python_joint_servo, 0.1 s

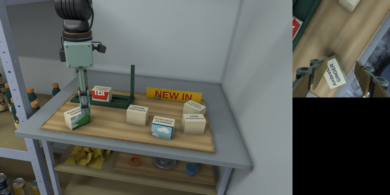R joints -1 37 110 0 32 -113, 757 13 114, 2 0 -100, -91 -41 -2, 70. Torso joints 151. Camera 116 -294 520, 87 11 -48, 15 -99 5
arm.servo_j([-0.017, 0.643, 1.924, 0.002, 0.551, -1.974])
arm.gripper.move(0.070)
torso.move(0.151)

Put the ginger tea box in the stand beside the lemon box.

arm.servo_j([-0.015, 0.633, 1.954, 0.005, 0.554, -2.022])
